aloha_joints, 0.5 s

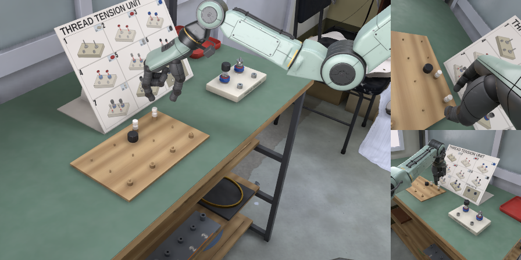R joints -19 28 80 14 -74 -23, 685 283 92, -1 -1 -100, 74 67 -1, 22, tips 20 28 148, 20 85 150, 8 53 89, -13 49 80. Torso joints 761. Camera 4 1029 721, 48 -64 -59, -77 -63 6
[-0.340, 0.489, 1.392, 0.243, -1.290, -0.397, 0.19, 0.020, 0.028, 0.148, 0.020, 0.085, 0.150, 0.008, 0.053, 0.089, -0.013, 0.049, 0.080, 0.761]

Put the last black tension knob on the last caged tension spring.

[-0.449, 0.663, 1.023, 0.355, -1.142, -0.618, 0.19, 0.020, 0.028, 0.148, 0.020, 0.085, 0.150, 0.008, 0.053, 0.089, -0.013, 0.048, 0.080, 0.761]
